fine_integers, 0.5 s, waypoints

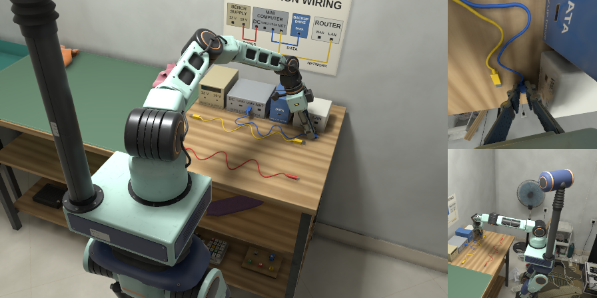R 679 -254 25, 8 -41 -91, 99 17 1, 15. Base. Camera -594 -387 917, 74 27 -62, 36 -93 2
67926,-25381,2492,17922,21208,-3860,1467,0,0,0

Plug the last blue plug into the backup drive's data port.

65338,-24240,6492,14474,23353,-3201,0,10,-48,-1
